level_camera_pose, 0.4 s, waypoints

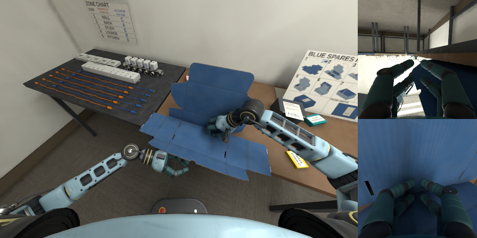R 164 495 319, -34 91 24, -89 -40 24, 8, tips 18 -11 130, 19 14 131, -19 14 132, -19 -14 131. L 22 512 153, 94 29 -16, 17 1 99, 12, tips 19 14 131, 19 -14 131, -19 -14 131, -19 13 131. Base. Head 0 52. Camera 1345, 0 78 62, 100 0 0
R541624330466591524411460524008t500500500i500500500m500500500r500500500 L506628288594529484517501599012t500500500i500500500m500500500r500500500 B500500500 E500500

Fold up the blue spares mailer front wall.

R541627330466591525412460524030t501479506 L513612302586549485516501599012t500501500i500500499r500501500
